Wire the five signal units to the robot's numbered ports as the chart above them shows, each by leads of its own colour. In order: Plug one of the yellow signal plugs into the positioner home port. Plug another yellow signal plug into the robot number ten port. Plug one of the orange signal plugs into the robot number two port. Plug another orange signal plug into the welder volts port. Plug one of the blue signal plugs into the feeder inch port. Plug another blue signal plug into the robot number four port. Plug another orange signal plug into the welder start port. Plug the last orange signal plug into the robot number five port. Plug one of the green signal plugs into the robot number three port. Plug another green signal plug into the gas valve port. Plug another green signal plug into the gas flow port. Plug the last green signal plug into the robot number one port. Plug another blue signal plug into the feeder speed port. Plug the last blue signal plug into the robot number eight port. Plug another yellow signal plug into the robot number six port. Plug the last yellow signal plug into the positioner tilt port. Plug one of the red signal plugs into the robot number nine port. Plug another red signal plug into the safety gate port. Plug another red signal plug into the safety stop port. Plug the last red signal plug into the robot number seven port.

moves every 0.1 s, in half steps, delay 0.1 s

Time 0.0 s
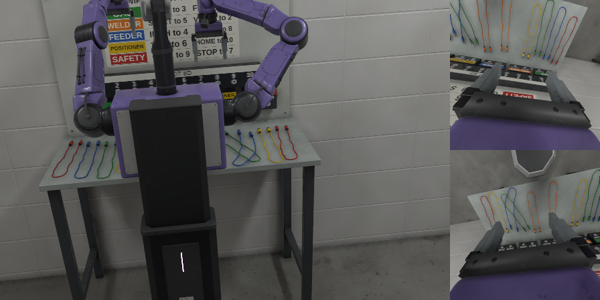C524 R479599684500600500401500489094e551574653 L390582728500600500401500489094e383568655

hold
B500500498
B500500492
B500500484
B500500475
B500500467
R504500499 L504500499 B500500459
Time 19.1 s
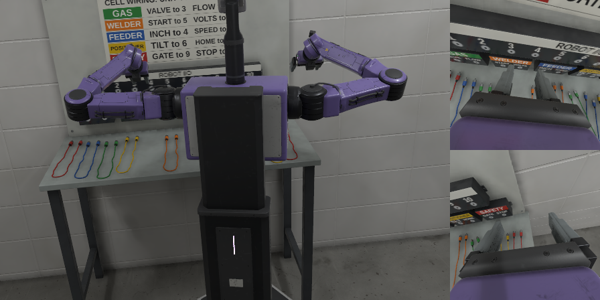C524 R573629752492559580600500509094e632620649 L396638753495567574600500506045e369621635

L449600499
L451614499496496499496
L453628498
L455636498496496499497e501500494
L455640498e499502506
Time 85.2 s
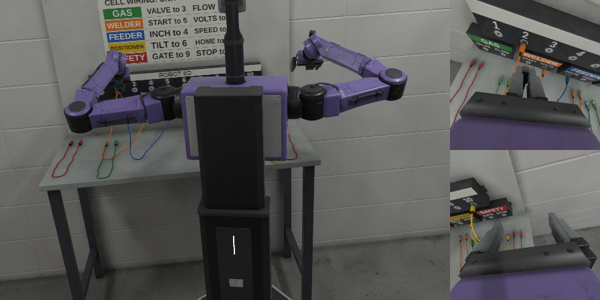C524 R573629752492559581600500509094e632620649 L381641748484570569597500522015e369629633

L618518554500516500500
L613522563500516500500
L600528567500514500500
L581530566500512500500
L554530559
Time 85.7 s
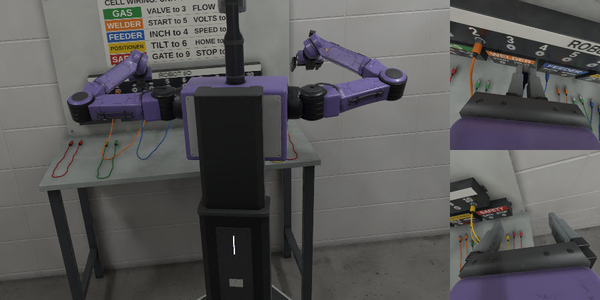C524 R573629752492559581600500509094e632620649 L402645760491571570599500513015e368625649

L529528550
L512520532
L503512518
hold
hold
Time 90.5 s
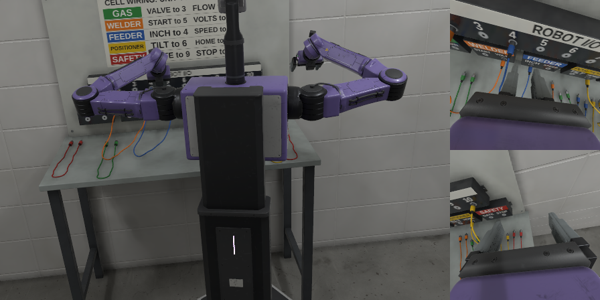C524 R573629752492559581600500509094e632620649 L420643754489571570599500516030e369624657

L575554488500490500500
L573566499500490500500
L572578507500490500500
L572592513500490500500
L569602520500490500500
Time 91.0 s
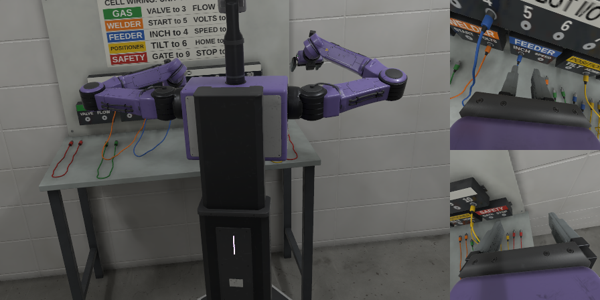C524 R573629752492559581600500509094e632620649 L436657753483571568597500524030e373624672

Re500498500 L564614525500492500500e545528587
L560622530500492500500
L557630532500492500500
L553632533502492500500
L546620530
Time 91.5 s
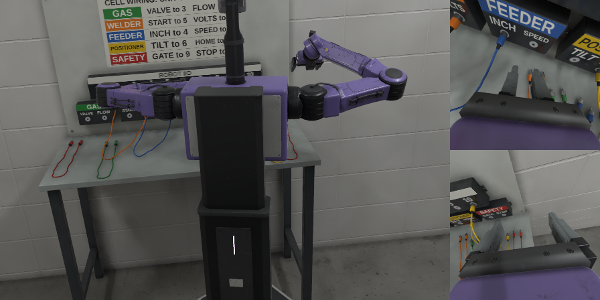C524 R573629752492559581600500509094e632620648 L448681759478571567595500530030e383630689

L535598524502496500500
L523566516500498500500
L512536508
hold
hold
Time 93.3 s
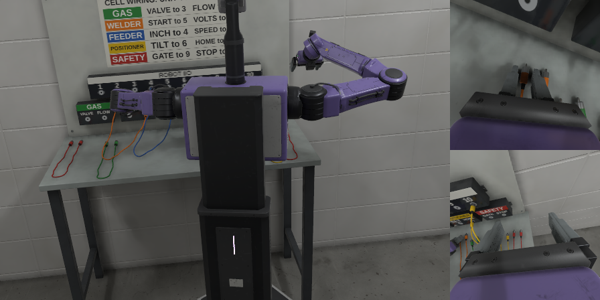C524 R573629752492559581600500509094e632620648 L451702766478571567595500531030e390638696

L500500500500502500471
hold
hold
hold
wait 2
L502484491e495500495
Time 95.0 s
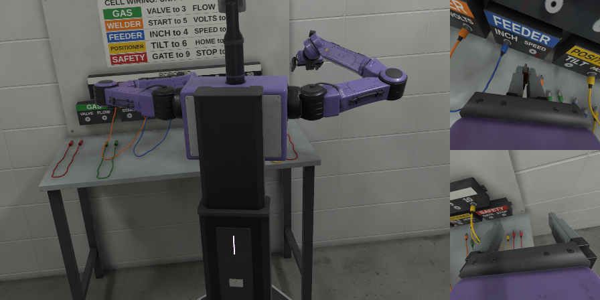C524 R573629752492559581600500509094e632620648 L442664757480571568596500529014e378625682

L453370478
L452384480500504500500
L452400482
L448418485500504500500
L445432486500504500500
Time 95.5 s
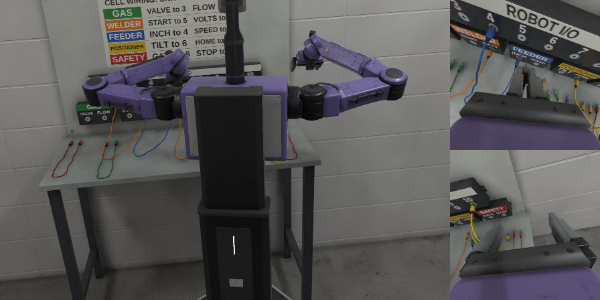C524 R573629752492559581600500509094e632620648 L434643754482571568596499526014e374621674

L439446487500504500500
L435458488500506500500
L431470488500506500500
L429482491500506500500
L428496493500506500500
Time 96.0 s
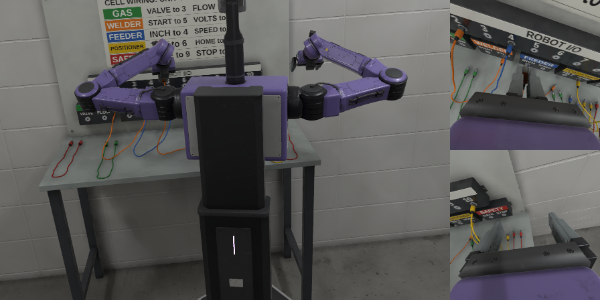C524 R573629752492559581600500510094e632620648 L422633751484571569597499523014e370622663

L426508495500506500500
L422524498500506500500e491518428
L423536502500506500500e493516430
L424552506500506500500e498514431
L426564509500506500500
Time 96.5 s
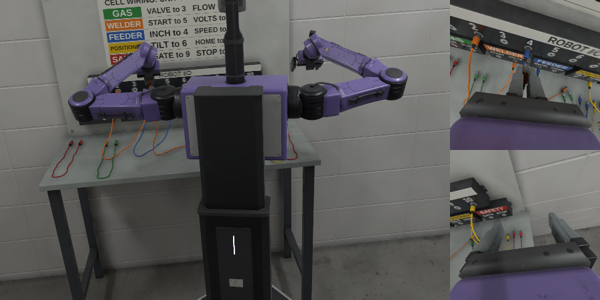C524 R573629752492559581600500509094e632619648 L405638751488571570598499518014e368626647

L432576515500506500500
L434588518500506500500
L435602522500506500500
L435614524
L436622526500506500500
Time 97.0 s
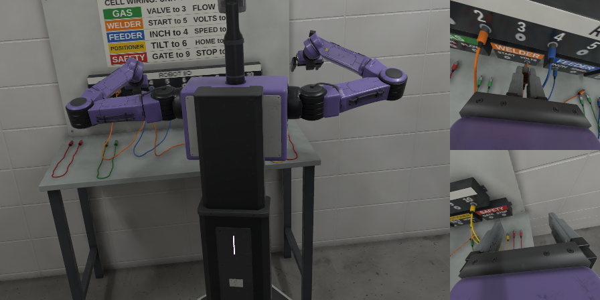C524 R573629752492559581600500509094e632620648 L393653754490571570599499514014e368629639

L436622528
L438608530500504502500
L445590532500504502500
L453566533
L463546531
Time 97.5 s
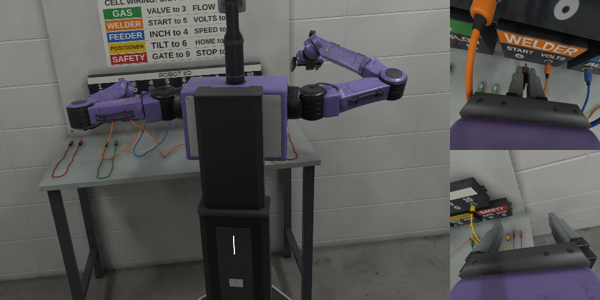C524 R573629752492559581600500509094e632620648 L381675760492571570599500512014e368630639

L478526522
hold
hold
hold
hold
hold
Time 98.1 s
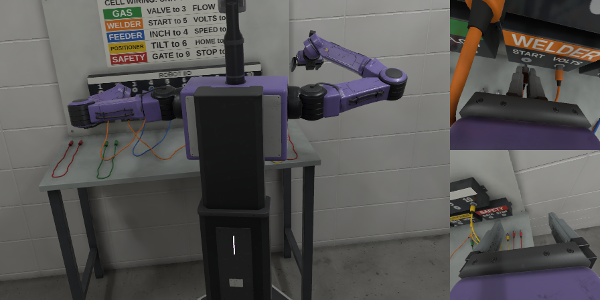C524 R573629752492559581600500509094e632620648 L377679764492571570599500511014e368630643

hold
L499500504500502498500
L498498511498504498500
L497498515
L497498519
L498500521500502500500
L498500523
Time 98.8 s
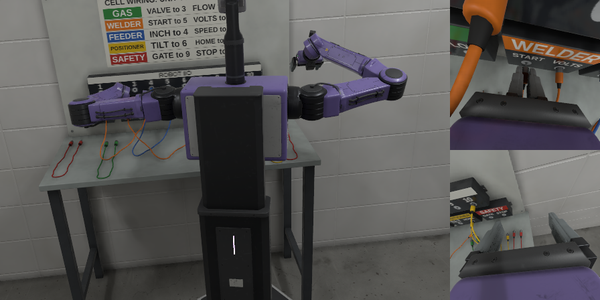C524 R573629752492559581600500509094e632620648 L377679765494571570600500510014e368630645

L496500525
L497500527
L496500525
hold
L499500504
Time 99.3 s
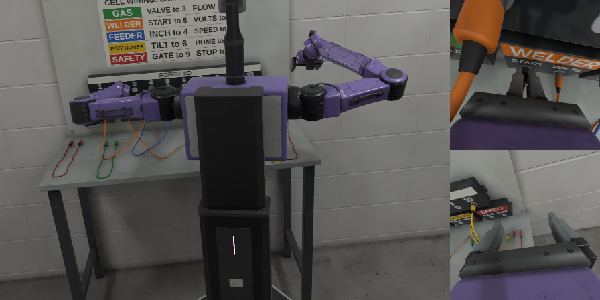C524 R573629751492559581600500510094e632620648 L377679768494572569600499509014e368629648

L499500496
hold
L499500496
hold
R498500500 L499500496
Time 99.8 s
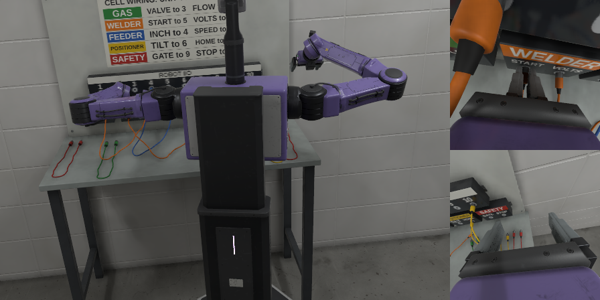C524 R573629752492559581600500509094e632620648 L377679768494571570600500509014e368629647

R498500500
hold
hold
R500498498
hold
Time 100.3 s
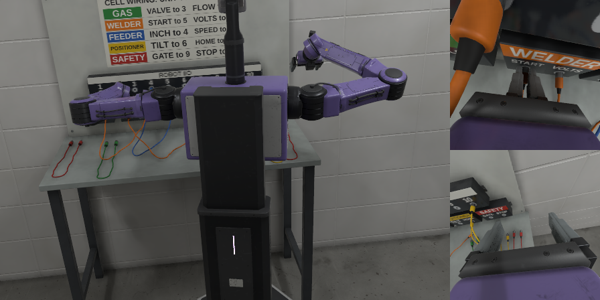C524 R573629752492559580600500509094e632620649 L377679768494571570600500509014e368630647

hold
L499500496500500498516
hold
hold
R502500500 L502500500
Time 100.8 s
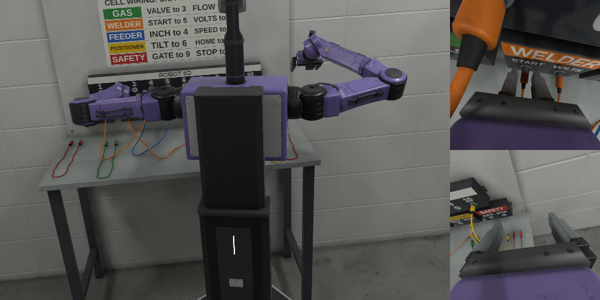C524 R573629752492559581600500509094e632620649 L377679767494571570600499509030e368630646

hold
R502500500 L502494491
L504484475
L511472461e501500459
L522460453500498502500e501500451
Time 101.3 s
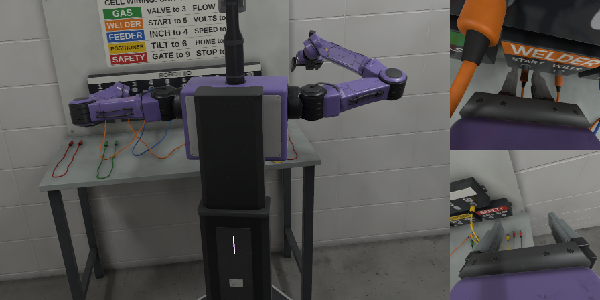C524 R573629752492559580600500509094e632620649 L377678766494571570600499509030e368630645

L534446453e502498455
L541432458500502500500e503500459
L545414459500506500500e504502465
L547398459500510500500e502498469
L548396461500512500500
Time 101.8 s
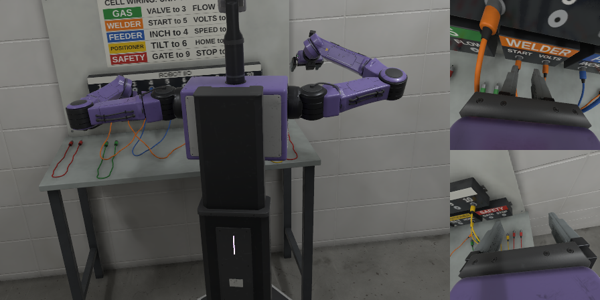C524 R573629752492559580600500509094e632619648 L384666757495571571600500508030e369630635

L547408467500512500500
L550422475500514500500
L555436480500514498500
L564446484500518498500
L575454488500522500500
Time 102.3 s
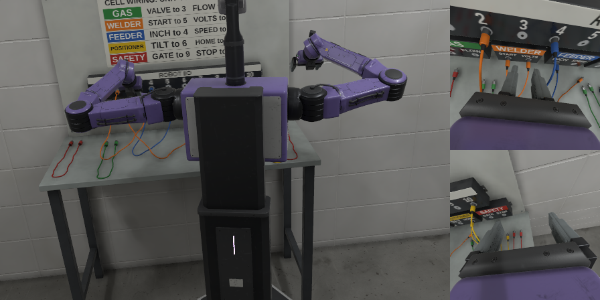C524 R573629752492559581600500509094e632620649 L392650751500570571600500501030e369630634

L586462494500524500500
L595470499500528500500
L610480502500532500500
L623486506500536500500
L638492509500540500500e499478569
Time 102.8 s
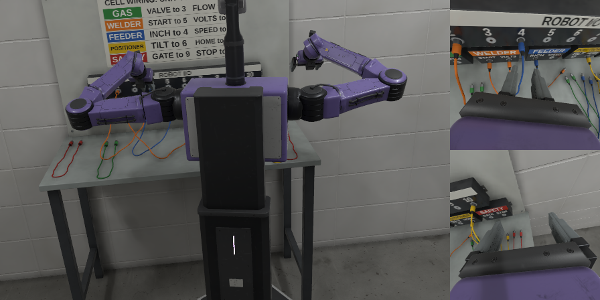C524 R573629752492559581600500509094e632620649 L412642750513570570598500482030e368629642

L647496512500544500500
L645500512500542500500
L632506510500540498500
L616510511500534498500
L599516510500530498500
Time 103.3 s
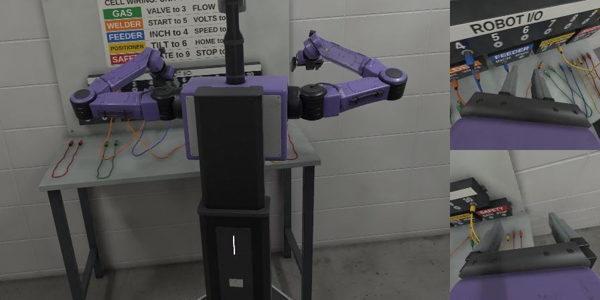C524 R573629752492559581600500509094e632620648 L437642752530571564591500458030e368625654

L588522512500526500500
L577530512500524500500
L570542516500522500500
L562554519500520500500
L555566520500516500500
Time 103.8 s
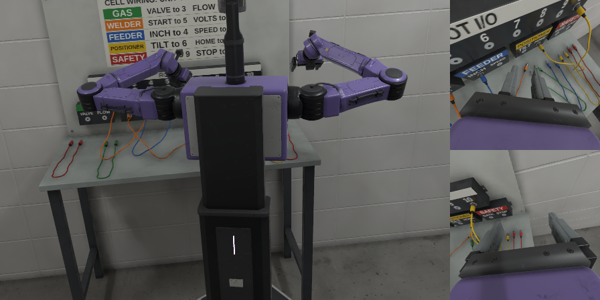C524 R573629752492559581600500509094e632620648 L456647755542571556580500441030e372623669

L547574524502514498500
L537588526502512498500
L530600529502510500500
L524614532500508500500
L523628534500508500500
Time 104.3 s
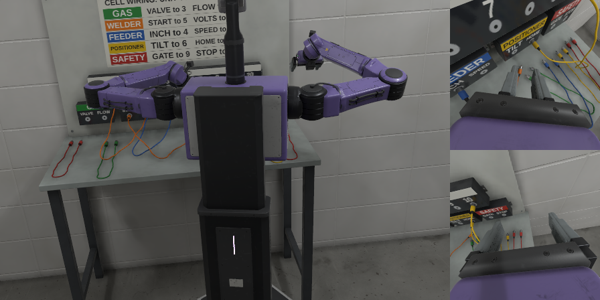C524 R573629752492559581600500509094e632620648 L464662759547571553575499434030e374624675

L521636537500508500500
L521638537500508500500e529538548
L518620531500506500500
L513594524502504500500
L509560515
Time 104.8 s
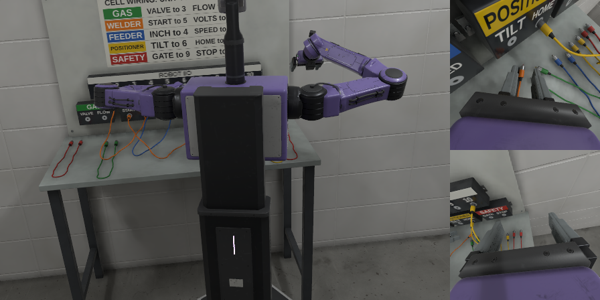C524 R573629752492559581600500509094e632620648 L468687766550571550571499430030e380629685

L503532508502502500500
hold
hold
hold
hold
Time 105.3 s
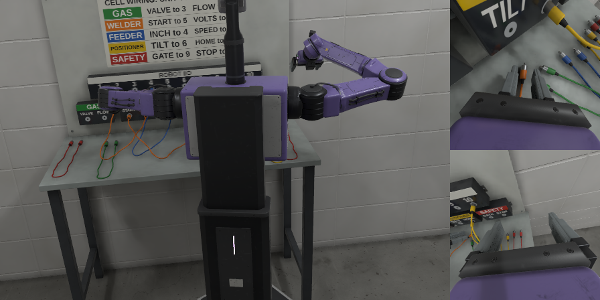C524 R573629752492559581600500509094e632620648 L470695768551571549570499429030e382632687

hold
L501506504
L503514506500498502500
L508526511
L512536512
L512536512500498500500
L510530510
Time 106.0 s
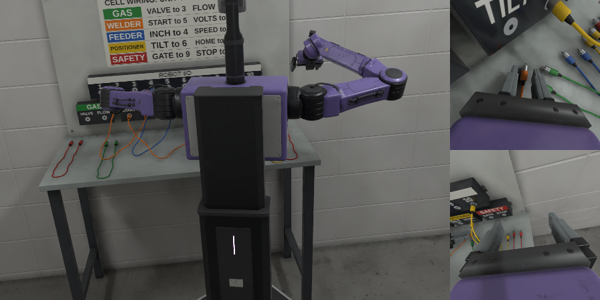C524 R573629752492559581600500509094e632620648 L471699770550571550571500429030e384634690

L507518507
hold
hold
L500500500500500500470
hold
